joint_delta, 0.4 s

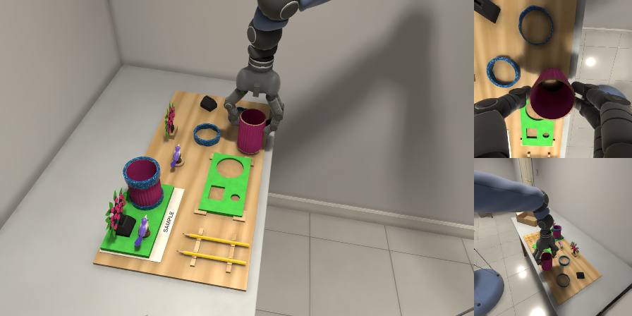R joints 117 34 -127 95 -67 20 -51, 826 -258 870, -1 0 -100, -94 -33 1, 69, tips 0 -49 177, 15 42 178, -15 42 178. Torso joints 571. Base. Camera 569 408 1469, 28 -63 -72, -88 -47 7

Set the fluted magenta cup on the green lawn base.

R510454518491491525537483t500506499i500496499m500496499 B500500500
